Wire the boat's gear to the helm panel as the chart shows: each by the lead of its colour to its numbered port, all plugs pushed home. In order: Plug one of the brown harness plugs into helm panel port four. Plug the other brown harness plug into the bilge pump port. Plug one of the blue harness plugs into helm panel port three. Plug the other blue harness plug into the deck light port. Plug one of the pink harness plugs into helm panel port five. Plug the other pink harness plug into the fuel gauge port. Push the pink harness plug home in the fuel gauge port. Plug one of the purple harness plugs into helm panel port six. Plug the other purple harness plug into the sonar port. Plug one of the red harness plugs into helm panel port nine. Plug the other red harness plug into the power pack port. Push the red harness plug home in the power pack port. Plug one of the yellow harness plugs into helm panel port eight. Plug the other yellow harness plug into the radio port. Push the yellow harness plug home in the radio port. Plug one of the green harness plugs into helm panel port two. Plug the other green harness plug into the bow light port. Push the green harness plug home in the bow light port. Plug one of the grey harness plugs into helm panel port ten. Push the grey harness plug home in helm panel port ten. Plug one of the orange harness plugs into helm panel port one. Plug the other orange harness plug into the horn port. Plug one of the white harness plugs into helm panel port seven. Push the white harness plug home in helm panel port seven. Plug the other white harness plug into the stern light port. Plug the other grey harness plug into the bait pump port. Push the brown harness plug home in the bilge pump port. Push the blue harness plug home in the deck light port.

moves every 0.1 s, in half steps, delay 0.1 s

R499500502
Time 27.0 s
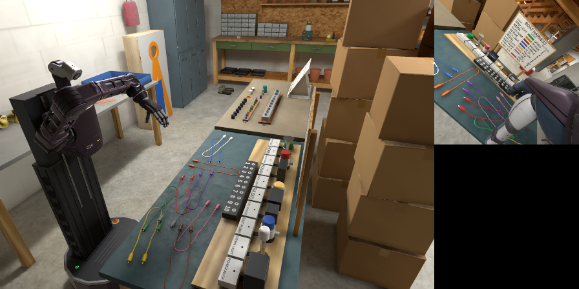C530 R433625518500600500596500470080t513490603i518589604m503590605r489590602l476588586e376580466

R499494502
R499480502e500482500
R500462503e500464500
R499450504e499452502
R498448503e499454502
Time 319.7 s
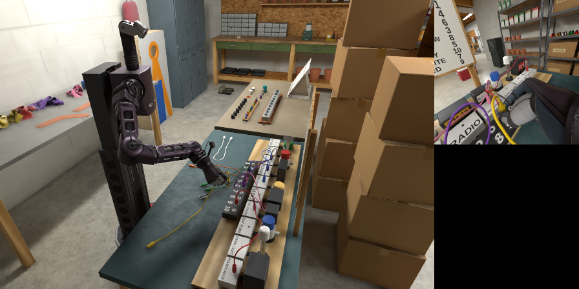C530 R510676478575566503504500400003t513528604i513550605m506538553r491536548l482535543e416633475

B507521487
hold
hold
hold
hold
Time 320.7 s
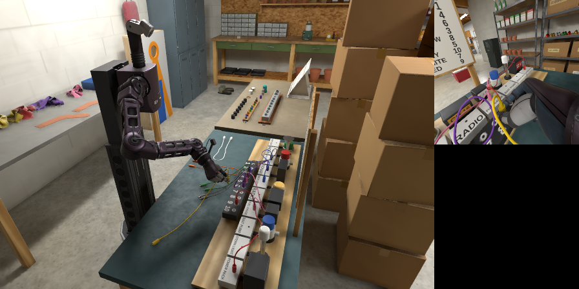C530 R510676481576565501500500400003t513528604i513550605m506538553r491536548l482535543e416633480

R524484497500508500500t500508498m500500501
R541498495500516500500
R550522492500522500500
R543546491499522502500i502491497
R531556495499516502500t501510497i502489497m500500499
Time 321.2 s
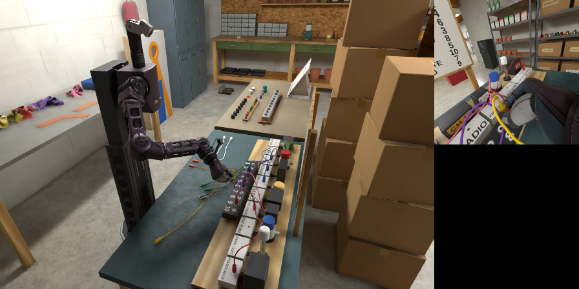C530 R519678478575566492488501401003t512528604i513550605m506538554r491536548l482535543e427639486

R517550497498508499500t501512496i502487496
R510540500t502513496i502486495e510528527
R503524500t502515495i502484494l500500499e503520517
R499512502500502500500t502510497i502489496m500500499
Rt501507498i501492497
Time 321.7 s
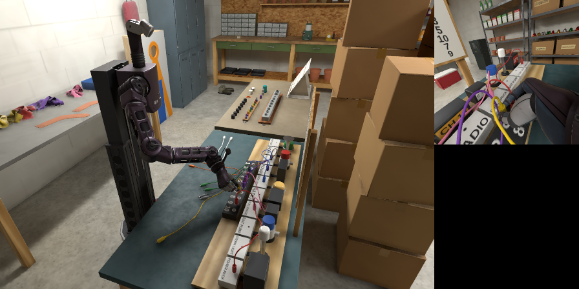C530 R522688477574566487483500401002t512528604i513549606m506538553r491536547l482535543e430645492

R500500503m499500500
Rt501508498m500500501l501500501
hold
hold
hold
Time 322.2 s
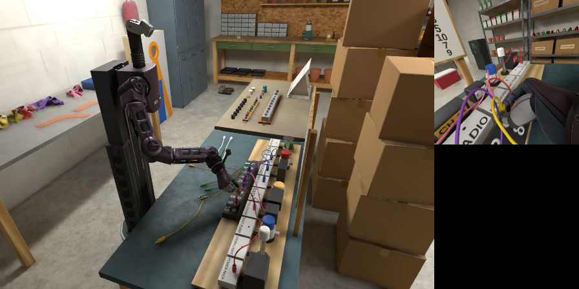C530 R522689477574566487483500402003t512527605i513549605m506538554r491536548l482535543e430645493

hold
R497496500
hold
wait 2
R491506509504500498500e488510504
R481512513505500496500e477520505
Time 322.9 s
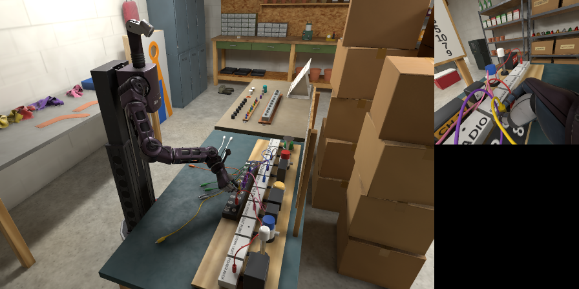C530 R522689477575565487482501402003t512527605i513549605m506538554r491536548l482535543e429646493

R481518513505500496500e477522508
R489516509e486518510
R500512510e495516514
R509504511e504512515
R512500511500500500500e508508513
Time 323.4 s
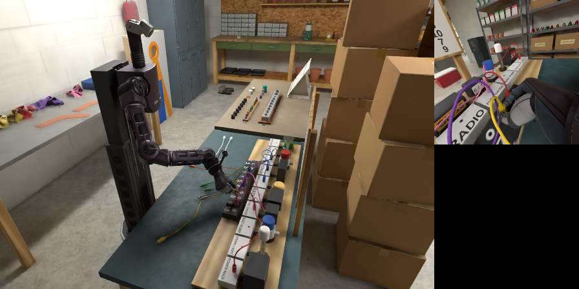C530 R520692480576564489483504402003t512527605i513549605m506538554r491536548l482535543e427651496

R512498511
R512498511
R512498511
R514500512
R512500514
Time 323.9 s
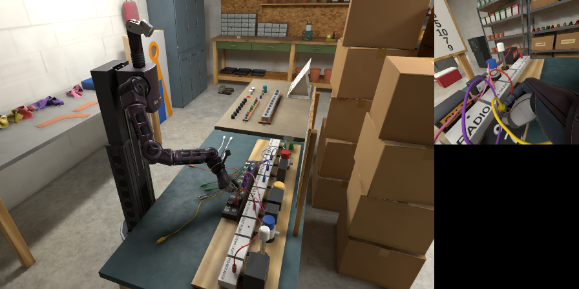C530 R523692482576564489483504402003t512527605i513549605m506538554r491536548l482535543e430652498

R511498513
R510498510
R507498507
R502498504
R494496498
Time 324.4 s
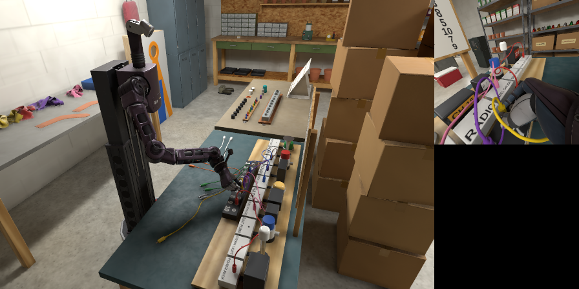C530 R526692484576564489483504402003t512527605i513549605m506538554r491536548l482535543e432652500

R487492491
R489486485
R492482480
R492482477
R487486474
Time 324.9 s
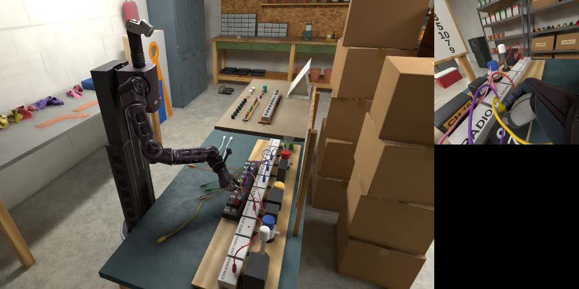C530 R523689480576564489483504402003t512527605i513549605m506538554r491536548l482535543e429650496

R488492482
hold
hold
hold
hold
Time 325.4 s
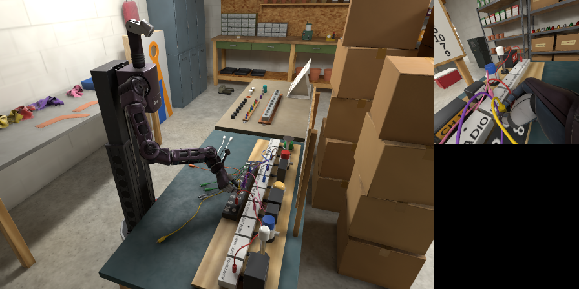C530 R522688477576564489483504402003t512527605i513549605m506538554r491536548l482535543e427650495

R502502511
R504508522503500500500
R504512530
R502514528
R502514521501500498500
